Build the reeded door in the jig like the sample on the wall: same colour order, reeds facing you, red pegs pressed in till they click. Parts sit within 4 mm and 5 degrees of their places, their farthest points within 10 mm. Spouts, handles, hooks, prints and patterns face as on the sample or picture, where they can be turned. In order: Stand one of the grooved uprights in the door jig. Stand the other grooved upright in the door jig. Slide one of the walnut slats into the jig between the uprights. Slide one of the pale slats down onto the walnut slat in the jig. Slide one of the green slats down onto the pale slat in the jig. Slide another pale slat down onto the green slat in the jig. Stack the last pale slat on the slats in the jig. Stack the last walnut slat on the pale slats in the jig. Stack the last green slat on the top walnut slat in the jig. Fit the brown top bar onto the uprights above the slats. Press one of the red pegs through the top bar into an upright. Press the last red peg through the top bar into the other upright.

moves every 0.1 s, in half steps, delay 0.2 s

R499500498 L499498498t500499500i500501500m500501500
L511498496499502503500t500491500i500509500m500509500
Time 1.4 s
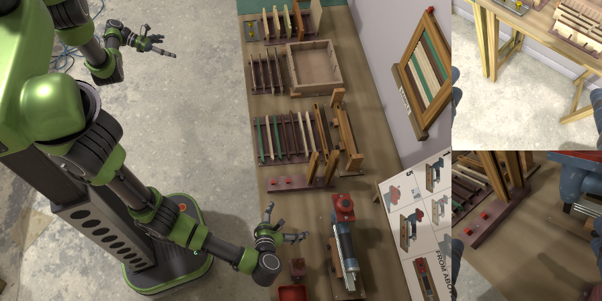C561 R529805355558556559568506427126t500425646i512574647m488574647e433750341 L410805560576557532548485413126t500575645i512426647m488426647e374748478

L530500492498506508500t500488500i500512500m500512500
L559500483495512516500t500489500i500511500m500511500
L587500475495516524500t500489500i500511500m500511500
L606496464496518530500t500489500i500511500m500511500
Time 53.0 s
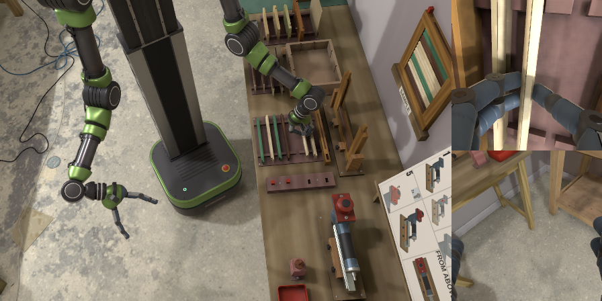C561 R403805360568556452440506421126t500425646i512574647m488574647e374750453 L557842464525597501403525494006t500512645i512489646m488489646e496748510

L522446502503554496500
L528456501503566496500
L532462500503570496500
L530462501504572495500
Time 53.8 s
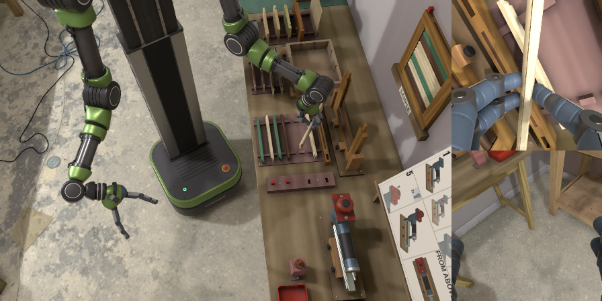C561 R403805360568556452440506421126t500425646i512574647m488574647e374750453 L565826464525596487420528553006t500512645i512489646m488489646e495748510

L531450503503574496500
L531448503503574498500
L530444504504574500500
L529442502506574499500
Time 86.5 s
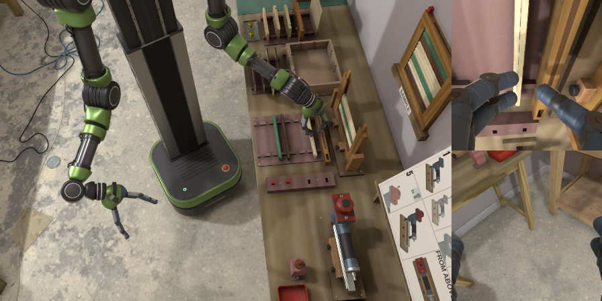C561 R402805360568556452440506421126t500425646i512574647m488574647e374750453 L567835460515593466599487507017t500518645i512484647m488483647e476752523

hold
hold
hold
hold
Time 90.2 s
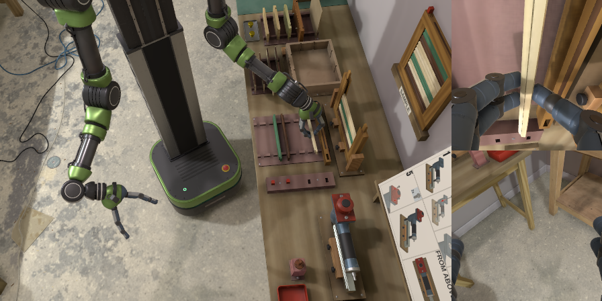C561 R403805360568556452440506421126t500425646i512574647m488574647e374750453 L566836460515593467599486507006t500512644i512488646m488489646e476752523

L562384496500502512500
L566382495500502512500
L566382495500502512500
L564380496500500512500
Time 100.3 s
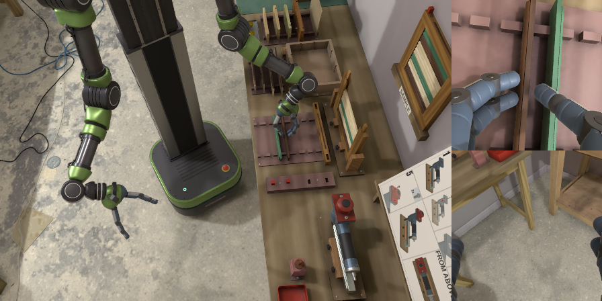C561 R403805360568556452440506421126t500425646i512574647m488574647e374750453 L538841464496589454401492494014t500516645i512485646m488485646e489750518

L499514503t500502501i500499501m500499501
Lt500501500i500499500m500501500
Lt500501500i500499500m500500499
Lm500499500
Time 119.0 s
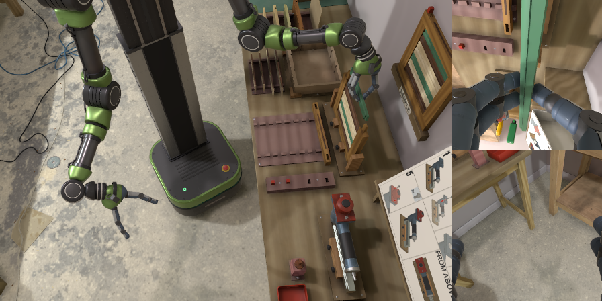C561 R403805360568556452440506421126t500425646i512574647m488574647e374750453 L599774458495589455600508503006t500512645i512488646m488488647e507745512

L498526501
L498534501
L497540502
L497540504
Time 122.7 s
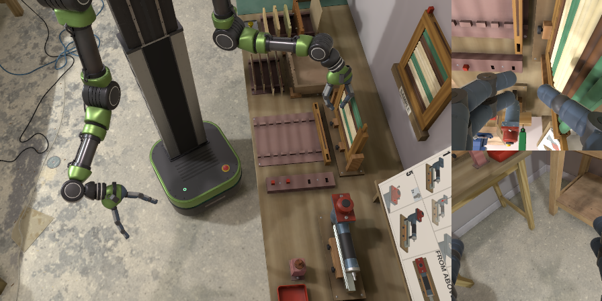C561 R402805360568556452440506421126t500425646i512574647m488574647e374750453 L582795463503587450600497501021t500520645i512481646m488481647e484751521

L483630535499496503500
L485628531505492504500
L487618518507490505500
L491608505507492505500
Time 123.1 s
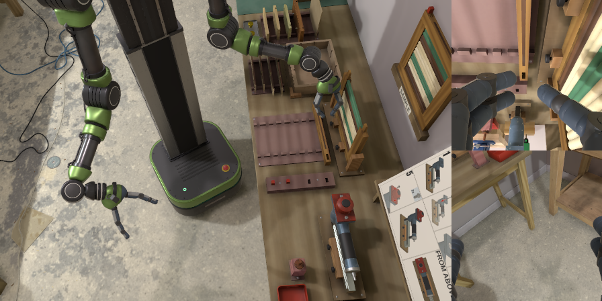C561 R403805360568556452440506421126t500425646i512574647m488574647e374750453 L578816469503585448600497501021t500520645i512481646m488481647e478752523

L494582494
L497556490
L498530492
hold
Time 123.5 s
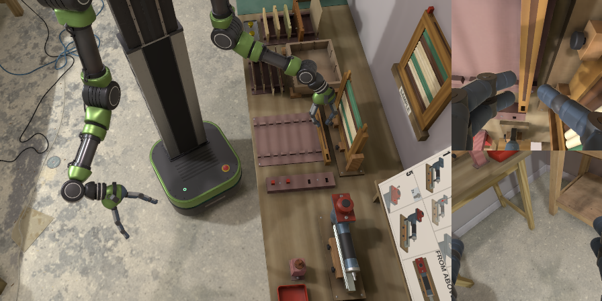C561 R403805360568556452440506421126t500425646i512574647m488574647e374750453 L577833469503587451600500505021t500520645i512481646m488481647e482751522

hold
hold
L499498503t500505501i500496501m500496500
hold
Li500496500
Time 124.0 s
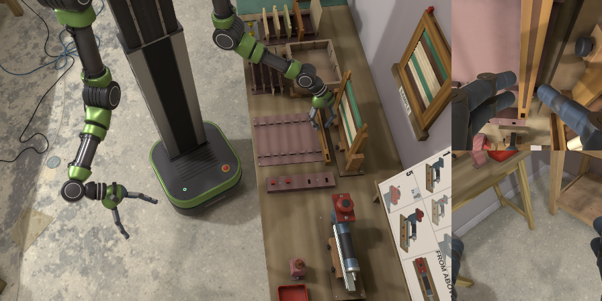C561 R403805360568556452440506421126t500425646i512574647m488574647e374750453 L576836469503587451600500505021t500520645i512481646m488481647e483751521

hold
L498500501
L500508500500498500500
L499518498
L500532496
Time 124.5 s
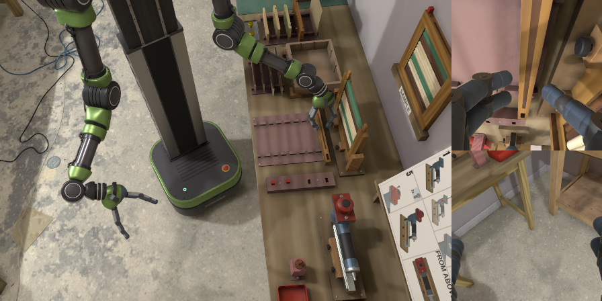C561 R403805360568556452440506421126t500425646i512574647m488574647e374750453 L577836469503587451600500505030t500524646i512477647m488477647e483751521

L502542495501498502500
L502540495
L502532495
L499518498
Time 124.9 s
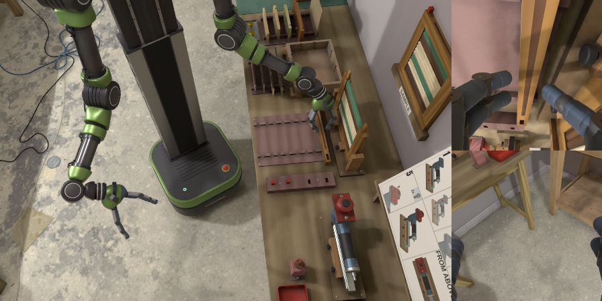C561 R402805360568556452440506421126t500425646i512574647m488574647e374750453 L577840468503587451600500506030t500524646i512477647m488477647e486751520

L498508501
hold
hold
hold
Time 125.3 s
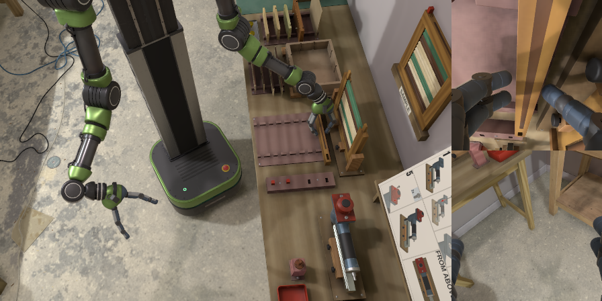C561 R403805360568556452440506421126t500425646i512574647m488574647e374750453 L577845467503588452600501507030t500524646i512477647m488477647e489750519

hold
L501500502
hold
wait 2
Lt500495500i500504500m500505500
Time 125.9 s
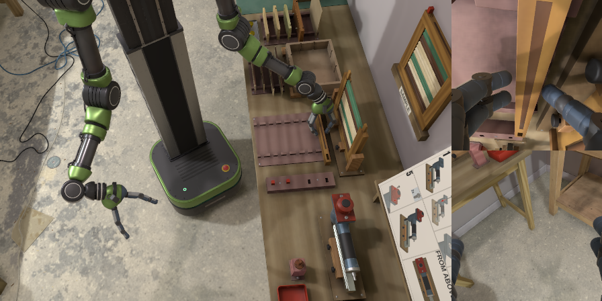C561 R403805360568556452440506421126t500425646i512574647m488574647e374750453 L577845467503588452600501507030t500524646i512477647m488477647e489750519

Lt500494500i500505500
Lt500494500i500505500m500506500
Lt500494500i500505500m500506500
Lt500494500i500505500m500506500
Lt500499499i500505500m500501499
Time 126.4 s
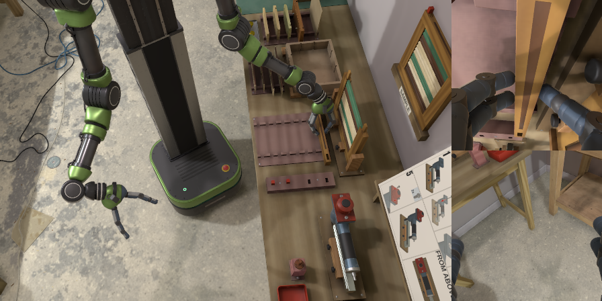C561 R403805360568556452440506421126t500425646i512574647m488574647e374750453 L577845467503588452600500507021t500519646i512481647m488482647e489750519

Lt500494498i500503499m500505498
Lt500485493i500509496m500512495
Lt500477489i500515493m500518493
Lt500476488i500517492m500520492
L501496502t500478489
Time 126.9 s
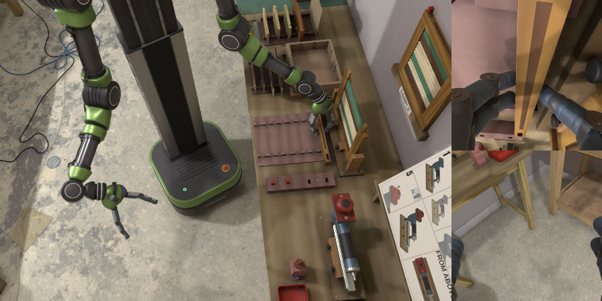C561 R403805360568556452440506421126t500425646i512574647m488574647e374750453 L577845467503588452600501507015t500516646i512484647m488484647e489750519

L501486502i500517493
L501470502
L499442503
L498416501
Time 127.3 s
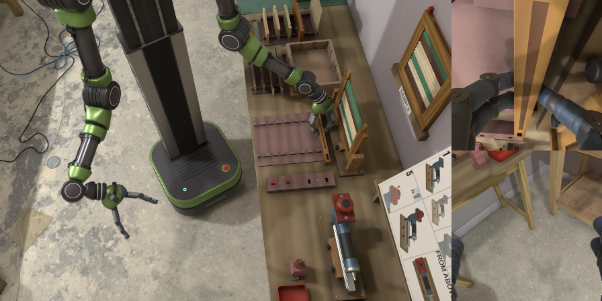C561 R403805360568556452440506421126t500425646i512574647m488574647e374750453 L577845467503588452600501507014t500515645i512484646m488484647e489750519

L499390498
L497372495
L501360493
L507356492
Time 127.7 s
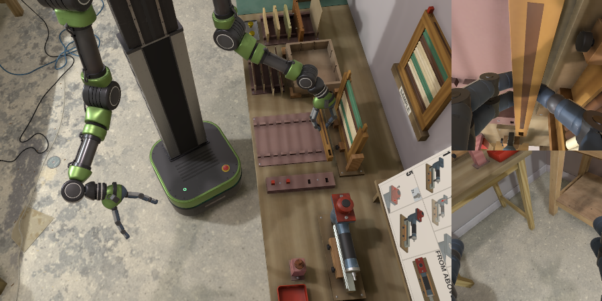C561 R403805360568556452440506421126t500425646i512574647m488574647e374750453 L577833467503588452600500507014t500515645i512484646m488484647e483751521

L517356493
L526356493
L535358492
L544360492499502503500
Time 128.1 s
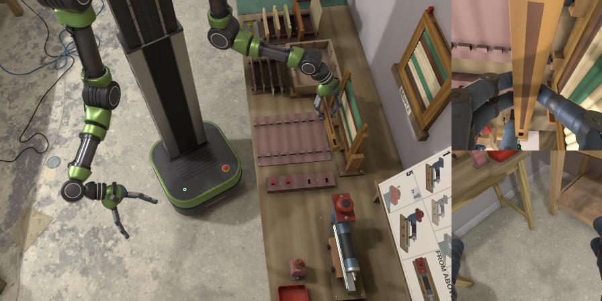C561 R402805360568556452440506421126t500425646i512574647m488574647e374750453 L578810466503588452600500507014t500515645i512484646m488484647e479751522

L553364493
L562370496500504504500
L569390496
L572416499500504504500
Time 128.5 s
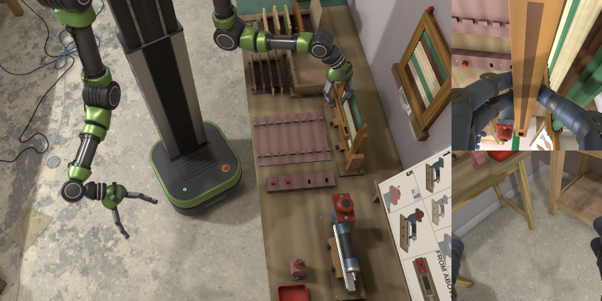C561 R403805360568556452440506421126t500425646i512574647m488574647e374750453 L585787464502588452600501507014t500515645i512484646m488484647e486751520

L564454499499502503500
L549482502
L529498502
hold
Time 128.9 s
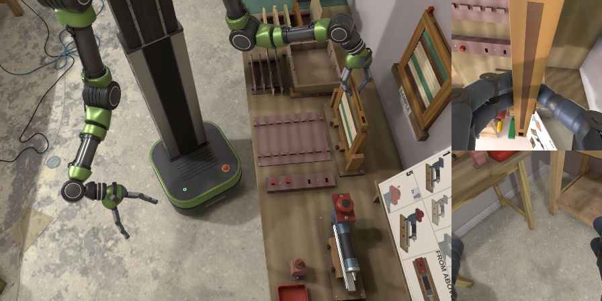C561 R403805360568556452440506421126t500425646i512574647m488574647e374750453 L596772464500588452600503505014t500515645i512484646m488484647e500748516

hold
hold
hold
hold
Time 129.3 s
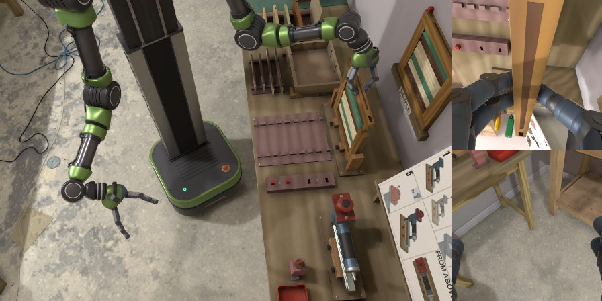C561 R403805360568556452440506421126t500425646i512574647m488574647e374750453 L600772464499588452600504505014t500515645i512484646m488484647e504747515

hold
hold
L497498502t500479490i500518492m500520491
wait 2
L497502502498500501500
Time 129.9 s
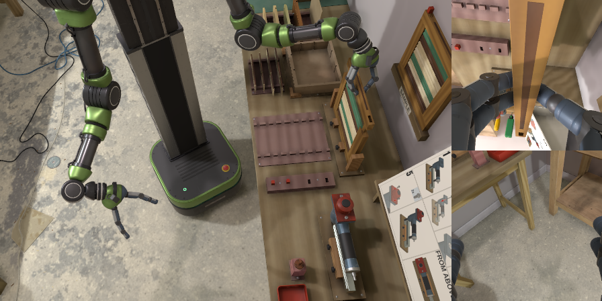C561 R403805360568556452440506421126t500425646i512574647m488574647e374750453 L600773464499588452600503505014t500515645i512484646m488484647e503747515

L497506502497500502500
L497510502
L498510501
L498510501
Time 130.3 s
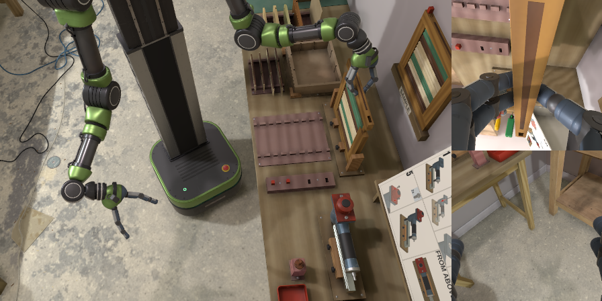C561 R403805360568556452440506421126t500425646i512574647m488574647e374750453 L600773464499587451600504505014t500515645i512484646m488484647e503747515

L498510501
L497514502
L497520504
L497530504
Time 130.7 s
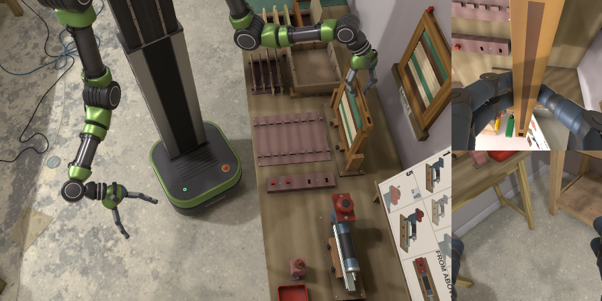C561 R403805360568556452440506421126t500425646i512574647m488574647e374750453 L600775463499587450600504505014t500515645i512484646m488484647e503747515

L499536503
L498542505
L498540505
L498538505
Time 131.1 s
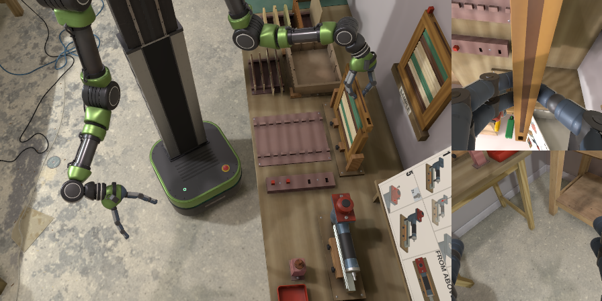C561 R402805360568556452439506421126t500425646i512574647m488574647e374750453 L600778463499586450600504505014t500515645i512484646m488484646e502747516

L497532504
L497522504
L497510502
hold
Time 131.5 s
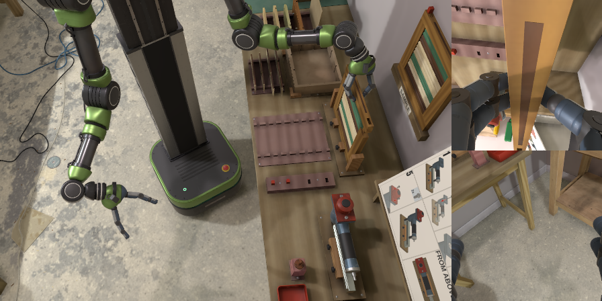C561 R402805360568556452440506421126t500425646i512574647m488574647e374750453 L600782463499586450600504505014t500515645i512484646m488484646e501747516

hold
L497506504
hold
hold
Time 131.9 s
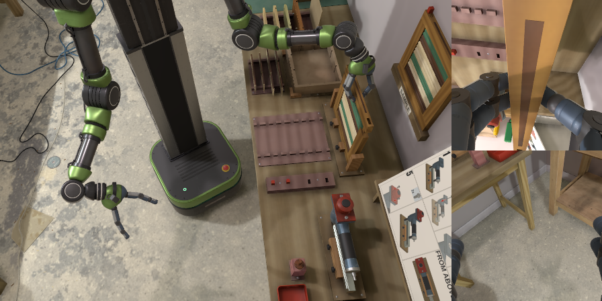C561 R403805360568556452440506421126t500425646i512574647m488574647e374750453 L600782463499587450600504505014t500515645i512484646m488484646e501747516

L497504504
L498504505
L498502508
L499502510
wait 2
L497504506
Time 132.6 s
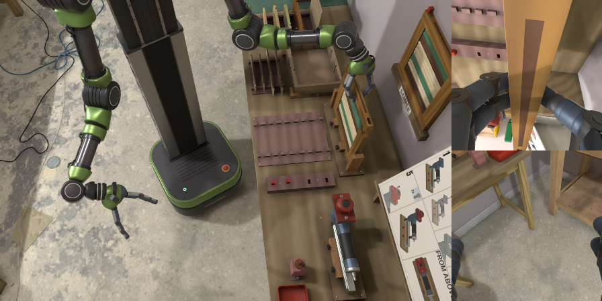C561 R403805360568556452439506421126t500425646i512574647m488574647e374750453 L600782464499587450600504505014t500515645i512484646m488484646e501747516

hold
hold
L498500501499500498500
L498496501501500497500
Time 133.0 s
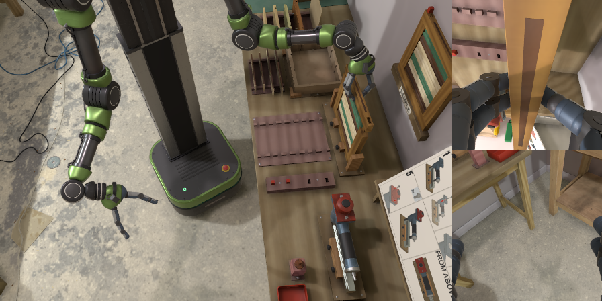C561 R402805360568556452440506421126t500425646i512574647m488574647e374750453 L600782464499587450600504505014t500515645i512484646m488484646e501748516

L498492501t500479491
L498490501503500498500
L499488503504500500500
L498488501504500500500
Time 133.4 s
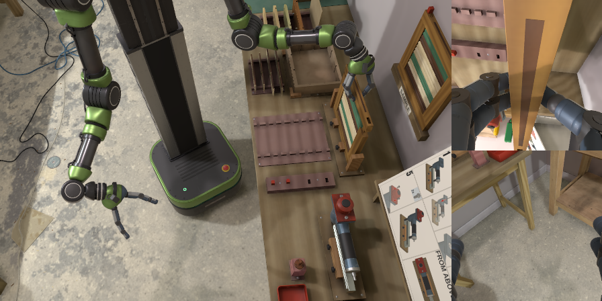C561 R403805360568556452440506421126t500425646i512574647m488574647e374750453 L600782464500587450600503505014t500515645i512484646m488484646e501748516

L498490501
L498492501
hold
hold
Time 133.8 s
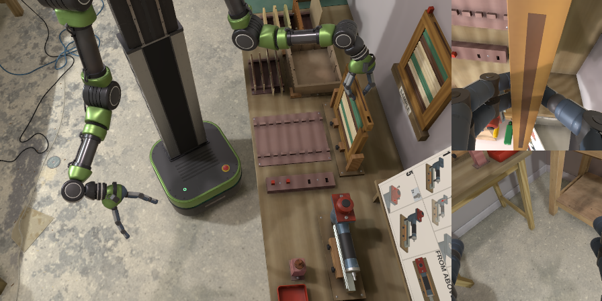C561 R403805360568556452440506421126t500425646i512574647m488574647e374750453 L600781464500588452600503505014t500515645i512484646m488484646e501748516

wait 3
L497500502
L497502502501500497500
L497506502
L497506504502500499500
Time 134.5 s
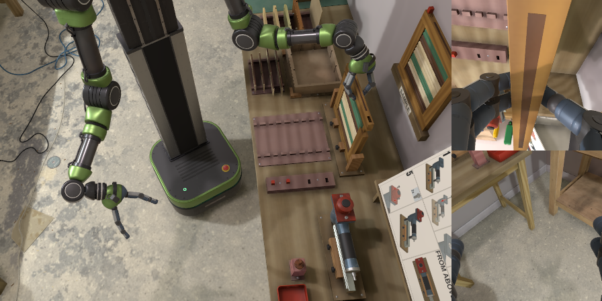C561 R403805360568556452440506421126t500425646i512574647m488574647e374750453 L600781464500588452600503505014t500515645i512484646m488484646e501747516

L497504504503500501500
L497504504504500500500
hold
hold
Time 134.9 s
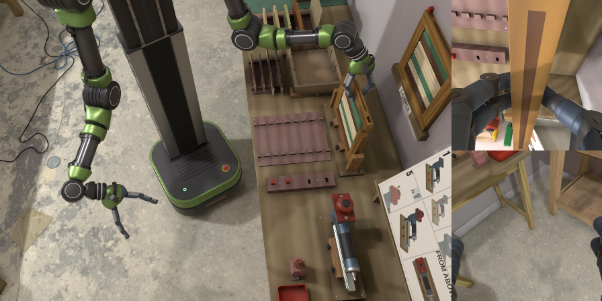C561 R403805360568556452440506421126t500425646i512574647m488574647e374750453 L599782464500588453600502505014t500515645i512484646m488484646e501748516

hold
Lt500484494i500514495m500514495
L498502501t500494498i500505498m500505498
Lt500501500i500499500m500499500
Lt500502500i500498500m500498500
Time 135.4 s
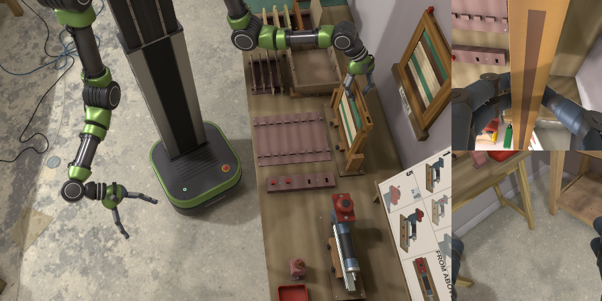C561 R403805360568556452440506421126t500425646i512574647m488574647e374750453 L599782464501589454600502505014t500516645i512484646m488485646e501748516

Lt500503500i500497500m500497500
Lt500504500i500496500m500496500
Lt500506500i500495500m500495500
Li500497500
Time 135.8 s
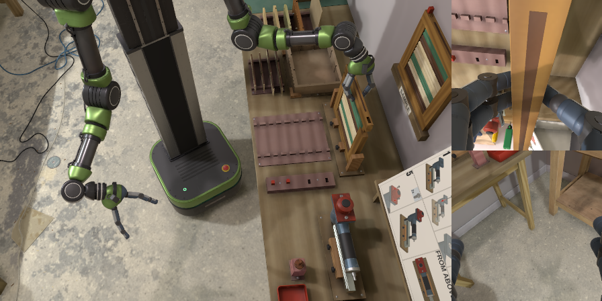C561 R403805360568556452440506421126t500425646i512574647m488574647e374750453 L599783464501589454600502505019t500518646i512482646m488482646e501748516

hold
Lt500501500
Li500499500
L498488501
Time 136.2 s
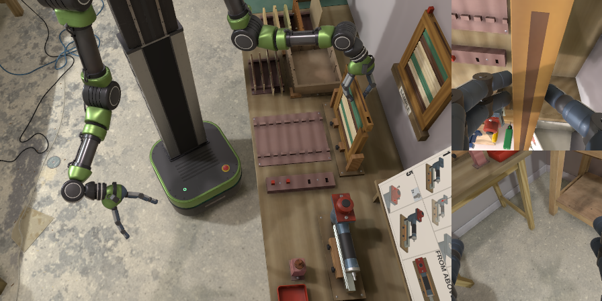C561 R403805360568556452440506421126t500425646i512574647m488574647e374750453 L599783464501589454600502505029t500524646i512478646m488477646e501748516

L499474498
L500448491
L497432483
L492430470500494500500
L484442459499488498500
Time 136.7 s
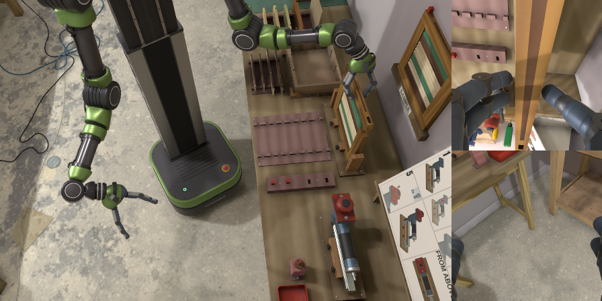C561 R403805360568556452440506421126t500425646i512574647m488574647e374750453 L599778464501589454600502505030t500524646i512477646m488477646e501747515

L472462445497480499500
L463478441496476497500
L465490449499478498500
L472494463499482498500
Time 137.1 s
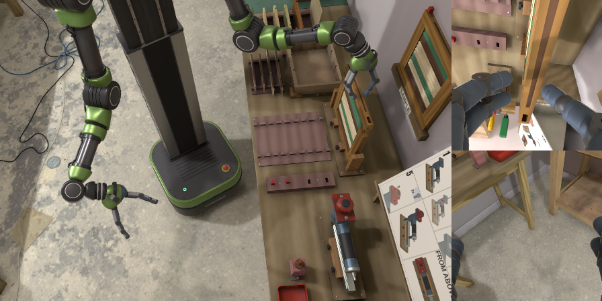C561 R403805360568556452439506421126t500425646i512574647m488574647e374750453 L597769456504589454599501512030t500524646i512477646m488477646e502747513

L484496479
hold
hold
hold
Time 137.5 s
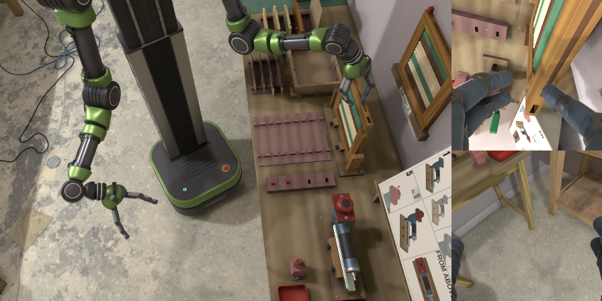C561 R402805360568556452440506421126t500425646i512574647m488574647e374750453 L593768450510588454598500522030t500524646i512477646m488477646e499747511

L506498503497504499500
L513498502495508498500
L525498504492514498500
L534500504489520497500
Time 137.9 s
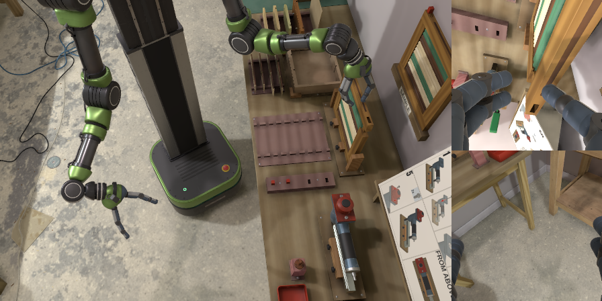C561 R403805360568556452440506421126t500425646i512574647m488574647e374750453 L594768450509588454598501521030t500524646i512477646m488477646e499747511

L539508504489522497500
L532516500490518499500
L521530497493512499500
L510538494
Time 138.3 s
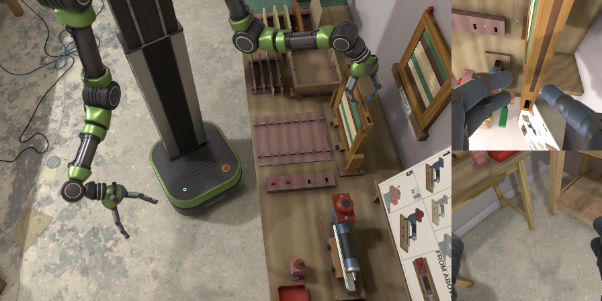C561 R403805360568556452440506421126t500425646i512574647m488574647e374750453 L599769450505585448599500510030t500524646i512477646m488477646e503747511

L502538492
L497530495
L496518497
L497508499
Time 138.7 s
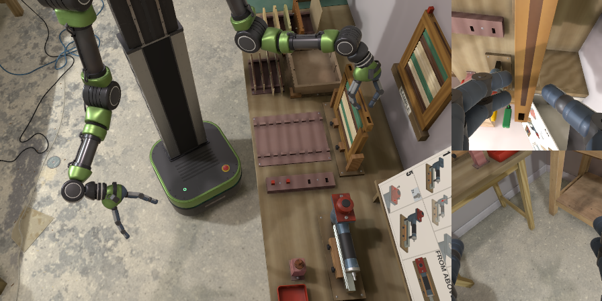C561 R403805360568556452440506421126t500425646i512574647m488574647e374750453 L601775449503584446600500507030t500524646i512477646m488477646e504746511

hold
hold
hold
hold
hold
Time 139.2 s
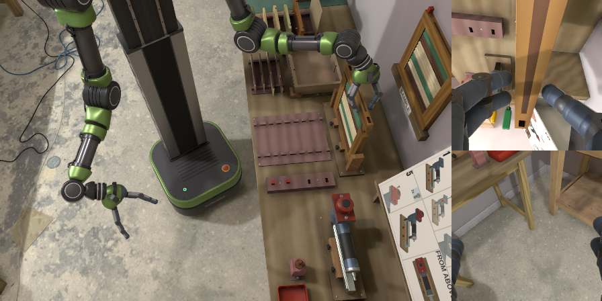C561 R403805360568556452440506421126t500425646i512574647m488574647e374750453 L601776448503584446600500507030t500524646i512477646m488477646e504746511

L499496503
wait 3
Lt500496500i500503500m500504500
Lt500495500i500504500
Lt500495500m500504500
Lt500495500i500504500m500504500
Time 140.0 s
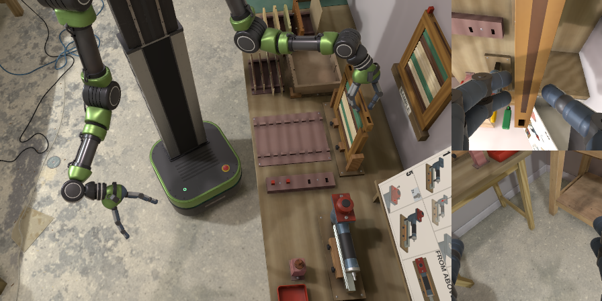C561 R403805360568556452440506421126t500425646i512574647m488574647e374750453 L601776448504584446600500507029t500524646i512477646m488478646e504746511

Lt500495500i500504500m500504500
Lt500495500i500504500m500504500
Lt500499500i500501500m500499500
Lt500491496i500505498m500506498
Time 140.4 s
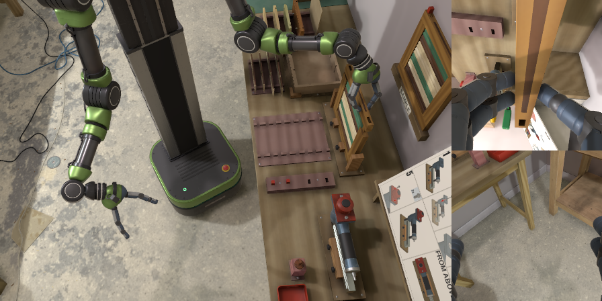C561 R403805360568556452440506421126t500425646i512574647m488574647e374750453 L601776448504584446600500507018t500517646i512482646m488482647e504746511

Lt500483492i500512496m500513495
Lt500477488i500517493m500519492
Lt500479489i500517493
Lt500480490i500518493
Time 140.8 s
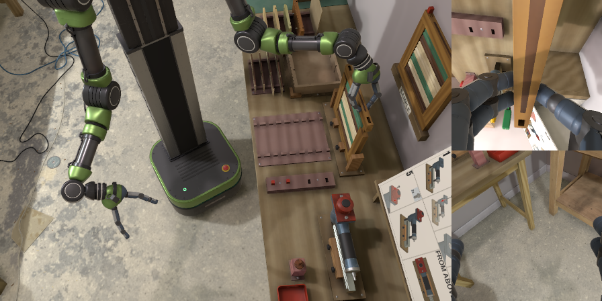C561 R403805360568556452440506421126t500425646i512574647m488574647e374750453 L601776448503584446600500507015t500515645i512483646m488483646e504746511

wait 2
L498496505
hold
L499500503503500501500
L498508501504500500500
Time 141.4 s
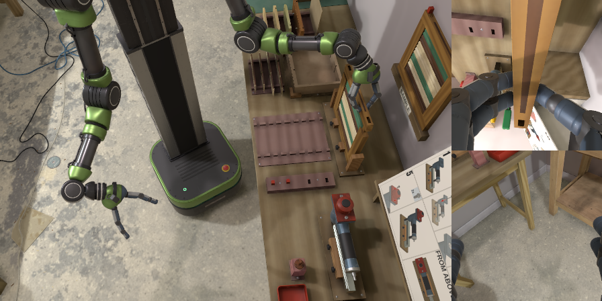C561 R403805360568556452440506421126t500425646i512574647m488574647e374750453 L601776448503584446600500507014t500514644i512483646m488483646e504746511

L497508499506500499500
L498508501504500500500
hold
hold
